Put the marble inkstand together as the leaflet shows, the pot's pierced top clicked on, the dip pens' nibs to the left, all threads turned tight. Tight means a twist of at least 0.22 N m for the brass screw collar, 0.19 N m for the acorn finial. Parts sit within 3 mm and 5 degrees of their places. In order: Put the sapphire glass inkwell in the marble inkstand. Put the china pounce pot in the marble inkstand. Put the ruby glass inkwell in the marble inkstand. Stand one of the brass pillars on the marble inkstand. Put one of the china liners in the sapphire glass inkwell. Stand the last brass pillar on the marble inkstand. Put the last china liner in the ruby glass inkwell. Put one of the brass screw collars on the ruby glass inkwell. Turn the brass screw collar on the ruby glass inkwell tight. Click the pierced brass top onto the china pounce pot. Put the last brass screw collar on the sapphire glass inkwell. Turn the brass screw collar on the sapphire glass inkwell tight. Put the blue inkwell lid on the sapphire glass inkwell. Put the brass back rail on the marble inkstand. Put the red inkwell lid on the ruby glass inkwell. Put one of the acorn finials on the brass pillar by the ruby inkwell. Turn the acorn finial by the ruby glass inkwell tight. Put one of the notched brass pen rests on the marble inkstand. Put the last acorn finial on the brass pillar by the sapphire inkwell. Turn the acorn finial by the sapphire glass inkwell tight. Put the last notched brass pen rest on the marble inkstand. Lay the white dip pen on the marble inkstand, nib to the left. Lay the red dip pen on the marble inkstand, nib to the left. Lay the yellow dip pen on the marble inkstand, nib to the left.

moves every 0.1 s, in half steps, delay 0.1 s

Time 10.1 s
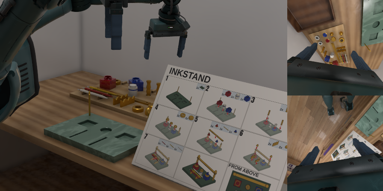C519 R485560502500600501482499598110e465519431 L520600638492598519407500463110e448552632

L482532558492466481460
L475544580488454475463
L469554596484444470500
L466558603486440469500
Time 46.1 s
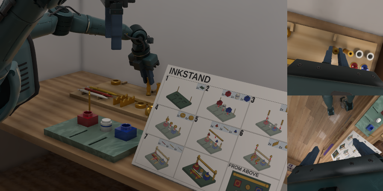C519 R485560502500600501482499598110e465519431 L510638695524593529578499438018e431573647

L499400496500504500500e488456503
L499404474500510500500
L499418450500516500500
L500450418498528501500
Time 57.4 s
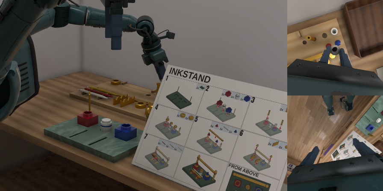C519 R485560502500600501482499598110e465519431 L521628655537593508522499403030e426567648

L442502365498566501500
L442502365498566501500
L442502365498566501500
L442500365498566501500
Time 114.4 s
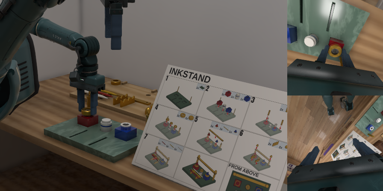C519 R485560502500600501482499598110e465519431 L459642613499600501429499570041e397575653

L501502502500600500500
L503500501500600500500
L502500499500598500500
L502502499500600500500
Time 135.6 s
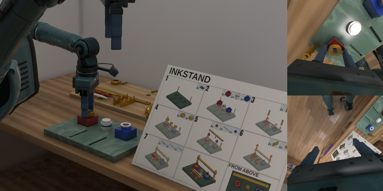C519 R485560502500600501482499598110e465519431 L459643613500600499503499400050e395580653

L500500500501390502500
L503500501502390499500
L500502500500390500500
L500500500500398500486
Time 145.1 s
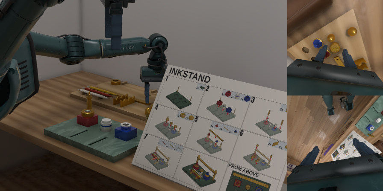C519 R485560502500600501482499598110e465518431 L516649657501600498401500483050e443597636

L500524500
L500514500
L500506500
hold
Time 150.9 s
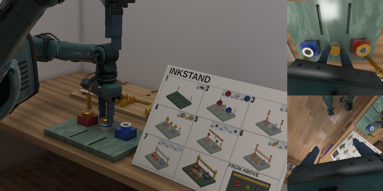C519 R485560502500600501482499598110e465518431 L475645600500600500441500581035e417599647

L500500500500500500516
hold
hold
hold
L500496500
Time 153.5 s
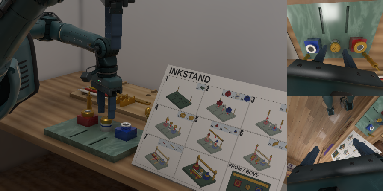C519 R485560502500600501482500598110e465519431 L475640600500600500441500581051e419579650

hold
hold
hold
L499488506500496500505
L499476513503490501500
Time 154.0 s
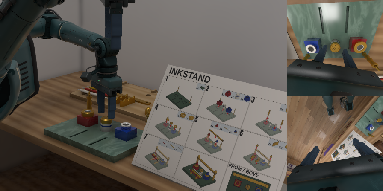C519 R485560502500600501482499598110e465519431 L475639600500600500441500580051e419578651

L501470533507476500500
L500472553510462500500
L500482578512446499500
L497492592514436500500
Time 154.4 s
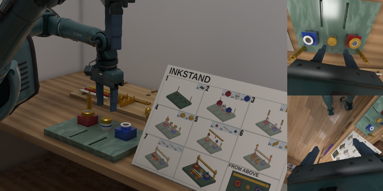C519 R485560502500600501482499598110e465519431 L475633608500600505425497566056e414577652

L497500599517432500500
L497500599519432499500
L500500599518432495500
L500498599518434490500
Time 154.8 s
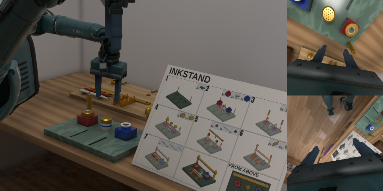C519 R485560502500600501482499598110e465519431 L474633629495599515403492523056e408576653

L502500598518436483500
L501500601520436479500
L501500601519436478500
L501498601518436476500
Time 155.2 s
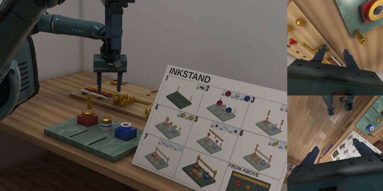C519 R485560502500600501482499598110e465519431 L474633649497597525403503475056e402576653

L501498601516436474500
L502498598514438471500
L503498600511440466500
L503498597507442461500
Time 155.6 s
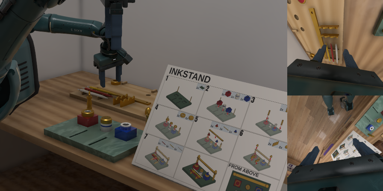C519 R485560502500600501482499598110e465519431 L474633670501594535427525436056e398576653

L503500600506442459500
L503500597503442459500
L505498593502444460500
L503498590499442460500
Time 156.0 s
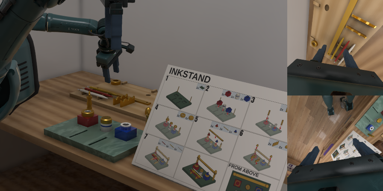C519 R485560502500600501482499598110e465519431 L475633691511591541469542415056e395576653

L504498580492444460500
L504498573487444460500
L505500567485446460500
L505500567483446461500e516498502
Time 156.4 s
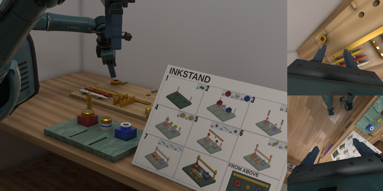C519 R485560502500600501482499598110e465519431 L475632707520589541519538409056e397576653

L505500567482446459500e520498501
L503498568482444459500e524502500
L503500565484448462500e529506500
L503498558486454469500
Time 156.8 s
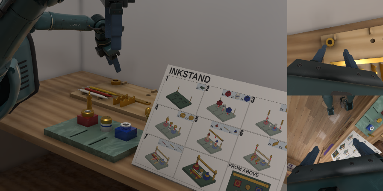C519 R485560502500600501482499598110e465518431 L476632721529587539561515422056e402577653

L503498544489464473500
L502498528493478483500
L500498514497490492500
hold
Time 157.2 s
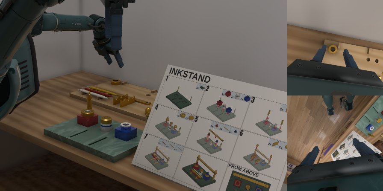C519 R485560502500600501482499598110e465518431 L476632730534585540578498437056e407578653

hold
hold
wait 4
L500512500
L500526500
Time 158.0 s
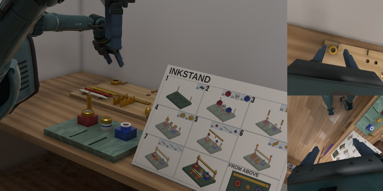C519 R485560502500600501482499598110e465518431 L476632730534585540578498437056e407578653

L501544502
L499552503
L501546502
L500534500
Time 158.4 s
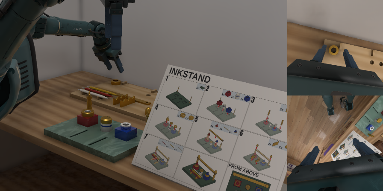C519 R485560502500600501482499598110e465518431 L476641730534585540578498437056e410581652

L500518500
hold
hold
hold
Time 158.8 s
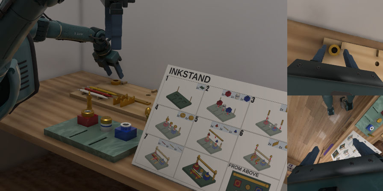C519 R485560502500600501482499598110e465518431 L476645730534585540578498437056e410582652

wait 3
L500506500500508500500
L500514500500516500500
L500524500500518500500
L499530498500516500500
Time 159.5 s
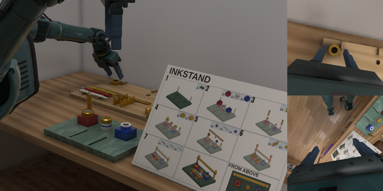C519 R485560502500600501482499598110e465518431 L477647730537585538573498432056e411583652

L500524500500510500500
L500516500
hold
hold
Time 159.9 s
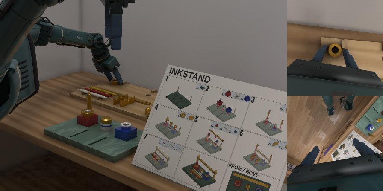C519 R485560502500600501482499598110e465518431 L477651730539585535569498428056e413585651

L500500500
L500500500500500500460
L500500500500500500460
L500500500500500500460
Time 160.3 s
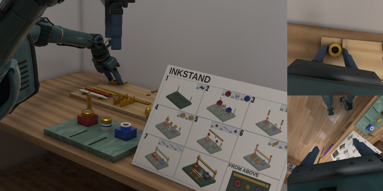C519 R485560502500600501482499598110e465518431 L477651730539585535569498428043e413585651

L500500500500500500460
L500500500500500500490
L500500500500500500490
L500500500500500500490
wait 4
L500494500
L501484497
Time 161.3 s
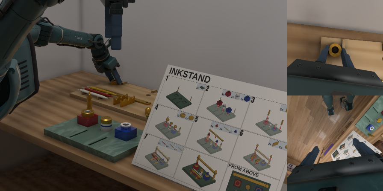C519 R485560502500600501482499598110e465518431 L477651730539585535569498428040e413585651

L502470484500506500500
L504462463500514500500
L508464429498524501500
L512472397498534501500
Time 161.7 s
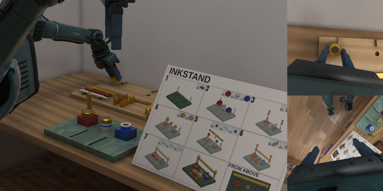C519 R485560502500600501482500598110e465518431 L477644723542585532562499422040e403580653

L516482375500542500500
L517488365499546498500
L517492358497548499500
L516492361497548499500
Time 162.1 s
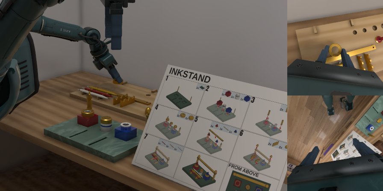C519 R485560502500600501482500598110e465518431 L481641696550585518535499406040e389574652

L516492361498548501500
L515492359498548501500
L515492362500548500500
L516492361499548498500
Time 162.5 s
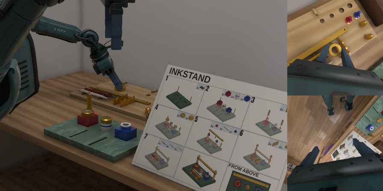C519 R485560502500600501482500598110e465518431 L484639667553585501502499400040e384571651

L514492357497548499500
L514492360498548501500
L514492360500548500500
L512492361500548500500
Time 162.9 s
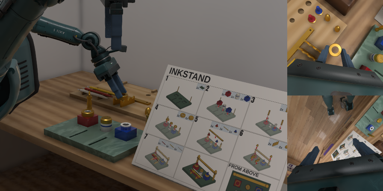C519 R485560502500600501482500598110e465518431 L487637638550585483468500405040e387572652

L510492362498546501500
L511490360497548499500
L510492362497546499500e561524504
L510492365500546500500e574522503
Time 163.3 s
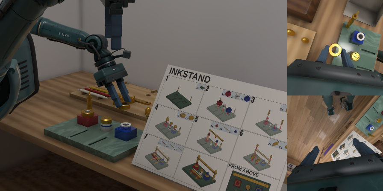C519 R485560502500600501482500598110e465518431 L489636609541585467438499421040e397577653

L509498382500540500500
L507504401500534500500
L503510433498524501500
L502510464499512498500
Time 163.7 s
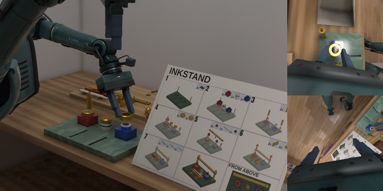C519 R485560502500600501482499598110e465518431 L491636588532585458421499439040e411581652

L501508487499504498500
hold
hold
hold
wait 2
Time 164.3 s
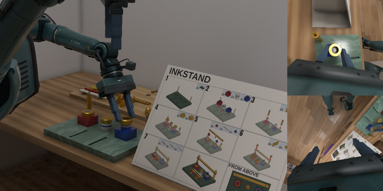C519 R485560502500600501482499598110e465518431 L491637587531585457420500440040e412582652

L501504502
L501506502499500503500
L501508502
L500510500
L500510500
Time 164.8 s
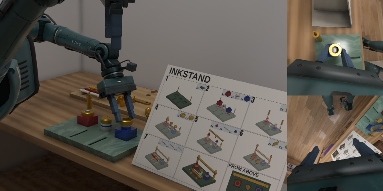C519 R485560502500600501482499598110e465518431 L491639587530585457420498440040e412582652

L500510500
L500508500
L500506500
L500504500
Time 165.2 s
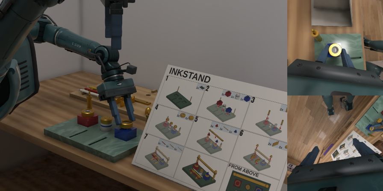C519 R485560502500600501482499598110e465518431 L491640587531585457420499440040e412583652

hold
hold
L500500500500500500500
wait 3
L500500500500500500516
hold
hold
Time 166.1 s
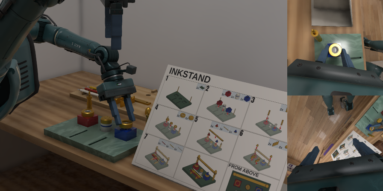C519 R485560502500600501482499598110e465518431 L491640587531585457420499440048e412583652

hold
L500498500
L500494500
L505484497497496502500
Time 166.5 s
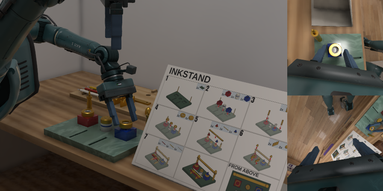C519 R485560502500600501482499598110e465518431 L491640587531585457420499440056e412582652

L512468489488492503500
L523450477476486507480
L537434462461478510500
L546428454449472513500
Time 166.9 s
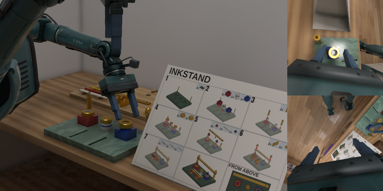C519 R485560502500600501482499598110e465518431 L495632584531580449425488435047e414582651

L552428452444470514500
L548436457449472513500
L536452468463480510500
L521470481477488506500
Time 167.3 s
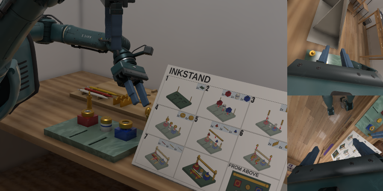C519 R485560502500600501482499598110e465518431 L505618575537561429441457432036e419584650

L509488492489494502500
hold
hold
hold
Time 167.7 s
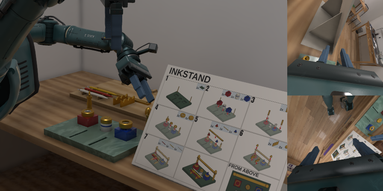C519 R485560502500600501482499598110e465518431 L507615573538556427444451433036e420584650

hold
L505500497
L510500490
L519498482
L527498476
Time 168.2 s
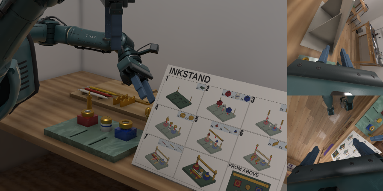C519 R485560502500600501482499598110e465518431 L509615571538556427444451433036e422585649

L531498474501500497500
L529498475
L522498483
L515500487
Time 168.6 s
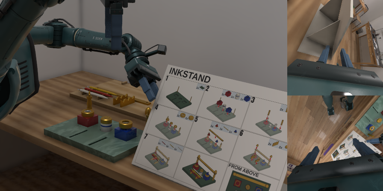C519 R485560502500600501482499598110e465518431 L514615566539556427444452433036e429586646

hold
L503500498
hold
L500498500500500500464
hold
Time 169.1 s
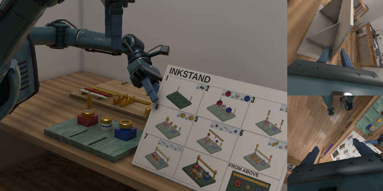C519 R485560502500600501482499598110e465518431 L515615565539556427444452433036e430586646

L500500500
hold
hold
hold
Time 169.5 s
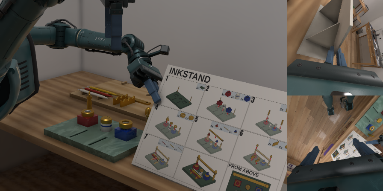C519 R485560502500600501482499598110e465518431 L515615565539556427444452433004e430586646

hold
hold
hold
hold
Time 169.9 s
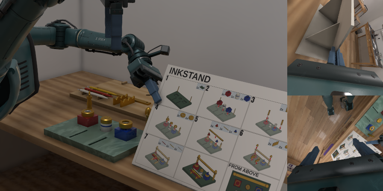C519 R485560502500600501482499598110e465518431 L515615565538556426444450434003e430587646

hold
L503502498
L508502494
L514502488
L519502485e522496490
L522502483e525496488
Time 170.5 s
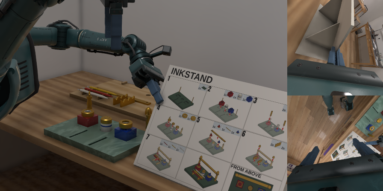C519 R485560502500600501482500598110e465518431 L517615563538556426444450434003e433587645

L522502483e525496488
L522502483
L520502484
L518502488
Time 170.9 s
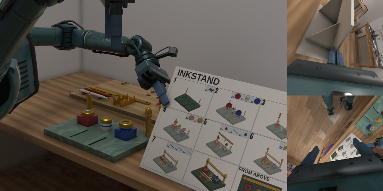C519 R485560502500600501482500598110e465518431 L522615560538556426444450434003e438587642

L512502492
L508502497
L503502498503500498533
hold
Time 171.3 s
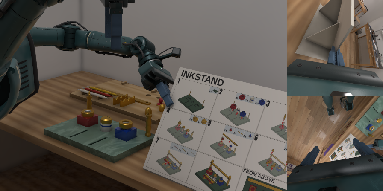C519 R485560502500600501482499598110e465518431 L523615559538556426444451434003e440587641

hold
hold
hold
hold
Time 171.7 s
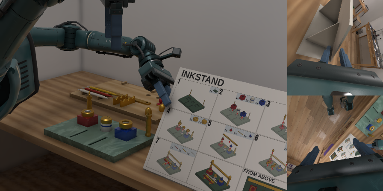C519 R485560502500600501482499598110e465518431 L523615559538556427443452433036e440587641

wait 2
L493500505
L485500513
L473500524
L462500533498498501500
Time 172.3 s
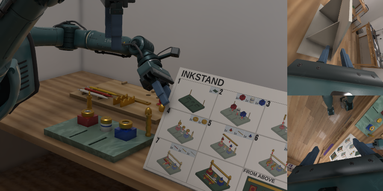C519 R485560502500600501482499598110e465518431 L521615560539556427443452433036e436586643

L458502538501492504500
L458504538501486509520
L466510533500472517500
L475516527500460524500
